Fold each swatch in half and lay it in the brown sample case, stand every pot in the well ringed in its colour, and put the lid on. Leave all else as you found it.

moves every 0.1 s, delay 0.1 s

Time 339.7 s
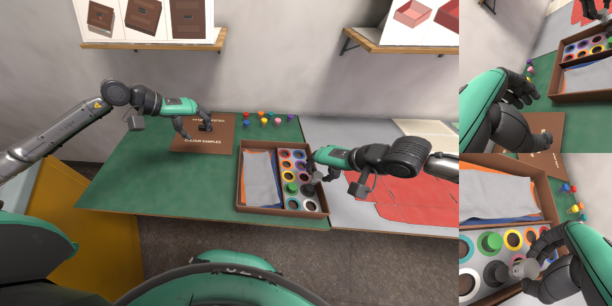C551 R569611313516599505436507577024t515524625i524565625m506563625r490543556l478542551e627535231 L475584339523597511413526459050t515486624i521421626m504421625r487421622l472418609e384563268 E508546

R498508475499497500500
R499511479500497500500
R499516482500498500500
R499520485
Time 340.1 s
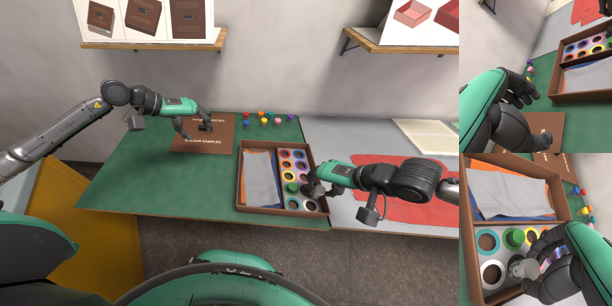C551 R569616302516599506433507574025t515524624i524565625m506563625r490543556l478542551e628537221 L475584339523597511413526459050t515486624i521421626m504421625r487421622l472418609e384563268 E508546

R499521487499499500500
R499519490
R500512494500499500500
hold
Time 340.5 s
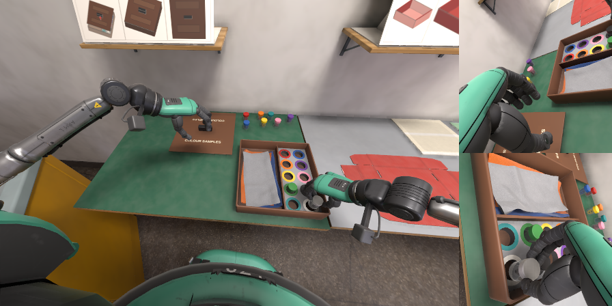C551 R568624297516599505432507573025t515524624i524565625m506563625r490543556l478542551e628538221 L475584339523597511413526459050t515486624i521421626m504421625r487421622l472418609e384563268 E508546

R500500500
hold
R500500500499500501500
R500501502497500503500
R499501504495500505500
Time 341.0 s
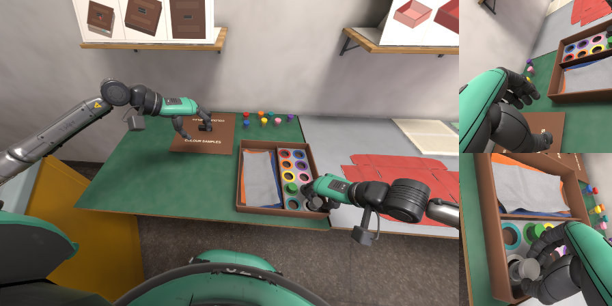C551 R568624297515599505432507573025t515524624i524565625m506563625r490543556l478542551e628538221 L475584339523597511413526459050t515486624i521421626m504421625r487421622l472418609e384563268 E508546

R499502503496500504500
R499503501
R500504500
R500504500
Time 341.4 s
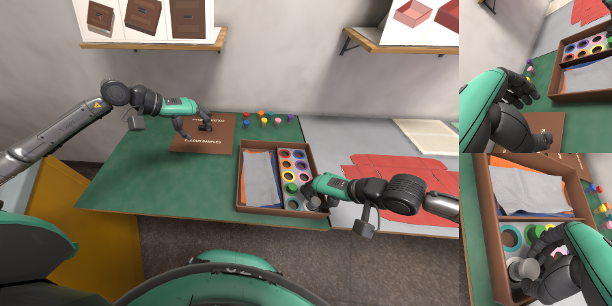C551 R568625298511599500431507572025t515524624i524565625m506563625r490543556l478542551e628538223 L475584339523597511413526459050t515486624i521421626m504421625r487421622l472418609e384563268 E508546

R500505500
R500507500
R500507500
R500506500
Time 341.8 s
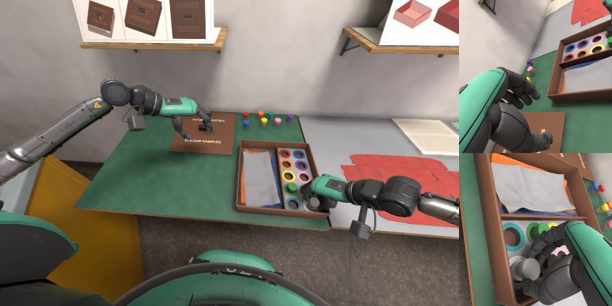C551 R568628298511599500431507572025t515524624i524565625m506563625r490543556l478542551e628538224 L475584339523597511413526459050t515486624i521421626m504421625r487421622l472418609e384563268 E508546

R500504500
Rm500497499
hold
hold
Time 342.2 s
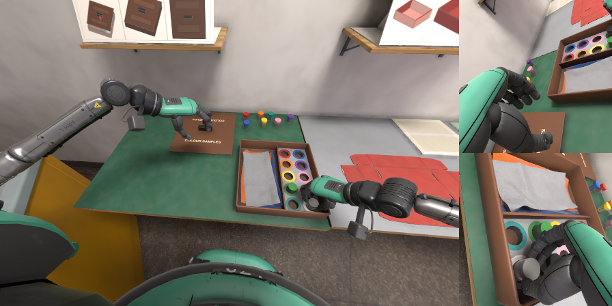C551 R568629298511599500432507573025t515524624i524565625m506563625r490543556l478542551e627539225 L475584339523597511413526459050t515486624i521421626m504421625r487421622l472418609e384563268 E508546

Rt500504499i500498499m500498499
Rt501500500i500499500m500499500
Rt500499500i500501500m500501500
Rt500499500i500502500m500502500
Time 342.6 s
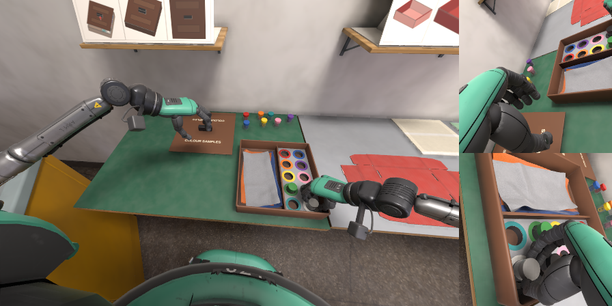C551 R568629298511599500432507572027t515523624i524565625m506564625r490543556l478542551e627539225 L475584339523597511413526459050t515486624i521421626m504421625r487421622l472418609e384563268 E508546

Rt500498500i500503500m500503500
Rt500497500i500503500m500503500
Rt500498500i500504500m500505500r500499502l500499501
Rt500501500r500499504l501498503
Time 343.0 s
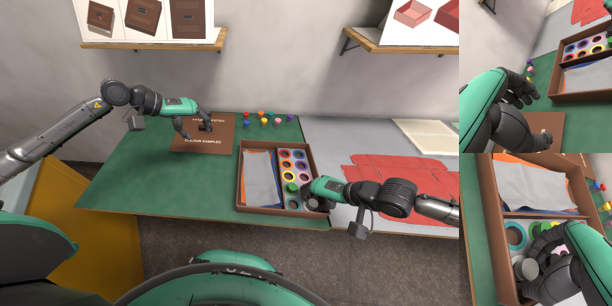C551 R568629298511599500432507572032t515520624i524569625m506567625r490542556l478542551e627539225 L475584339523597511413526459050t515486624i521421626m504421625r487421622l472418609e384563268 E508546

Rm500503500l501498506
Rr500499506l501498504
R500494499m500501500l500500502
R500485499r500499505l500500502
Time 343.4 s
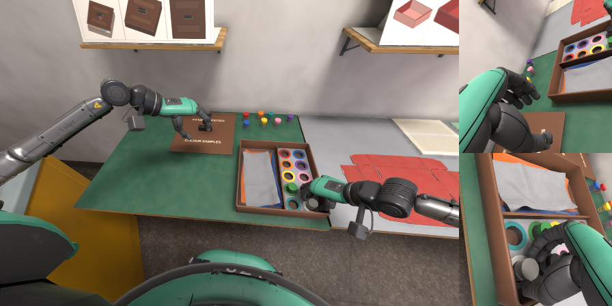C551 R568629298511599500432507572034t515522624i524571625m506571625r490541562l479539556e627539225 L475584339523597511413526459050t515486624i521421626m504421625r487421622l472418609e384563268 E508546

R500478501501502501500r500500502
R500476504503505501500r500500502
R500477509505509502500l500500502
R499478516507511502500
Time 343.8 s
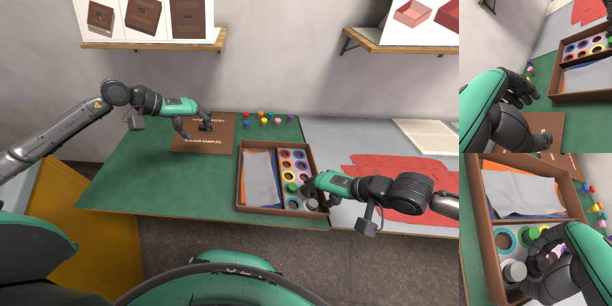C551 R568620299510599503435505576034t515522624i524571625m506571625r490540565l478539558e628538221 L475584339523597511413526459050t515486624i521421626m504421625r487421622l472418609e384563268 E508546

R500480520507512502500t500499500i500501500m500501500
R500482520506513501500
R501485519504514501500t500498500i500502500m500502500
R501486518503515501500
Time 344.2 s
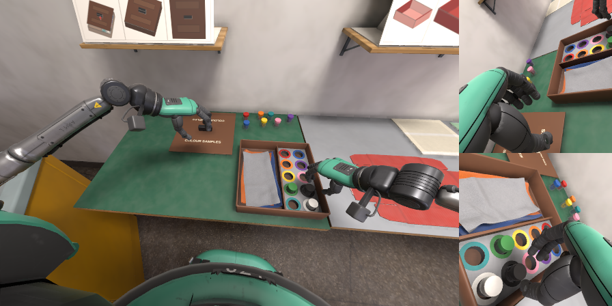C551 R568613307509599510449496586036t515521624i524572625m506572625r490540566l478539559e628537221 L475584339523597511413526459050t515486624i521421626m504421625r487421622l472418609e384563268 E508546

R502489517503514500500t500498500i500503500m500503500
R503491515503513500500t500498500m500502500
R503494513502511500500t500497500i500503500m500503500
R503496511502509500500
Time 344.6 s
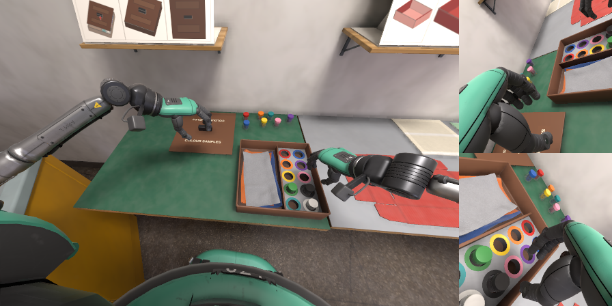C551 R569608314510599511467493594041t515519624i524575625m507575625r490540566l478539559e628537226 L475584339523597511413526459050t515486624i521421626m504421625r487421622l472418609e384563268 E508546

R502497508501507500500m500501500
hold
hold
R500500500
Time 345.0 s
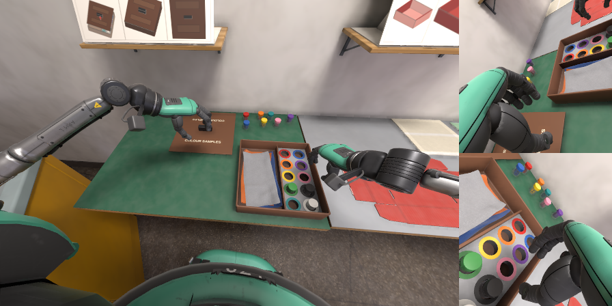C551 R569608317511599512475492596044t515517624i524576625m507576625r490540566l478539559e627537229 L475584339523597511413526459050t515486624i521421626m504421625r487421622l472418609e384563268 E508546

hold
B500500504
B501501514
B503503530
B505505546
B506506559
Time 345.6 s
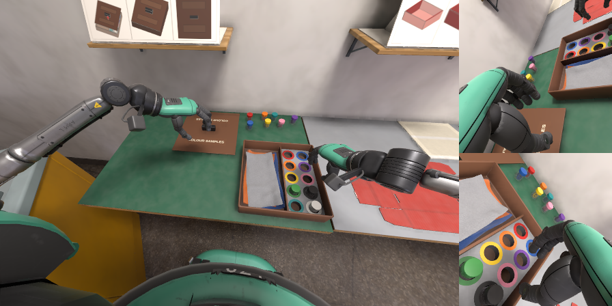C551 R569608317511599512474491596044t515517624i524576625m507576625r490540566l478539559e627537230 L475583339523597511412526459050t515486624i521421626m504421625r487421622l472418609e384563268 E508546

B507507568
B508508574
B508508576
B507507574
